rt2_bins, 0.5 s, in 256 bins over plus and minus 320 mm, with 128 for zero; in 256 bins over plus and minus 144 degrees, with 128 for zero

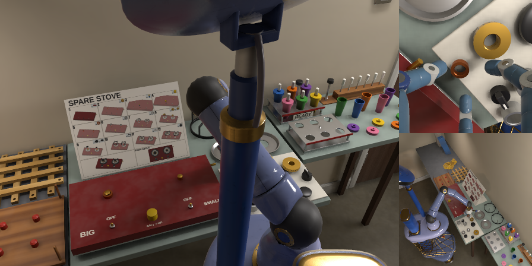R 494 104 69, -1 1 -100, -73 -68 0, 54, tips 0 -35 147, 31 18 147, -31 18 147. Base. Camera -416 198 948, 78 2 -63, 2 -100 -1

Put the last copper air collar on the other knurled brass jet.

0 125 132 128 128 128 121 194 128 131 127 125 126 127 131 126 127 128 128 128
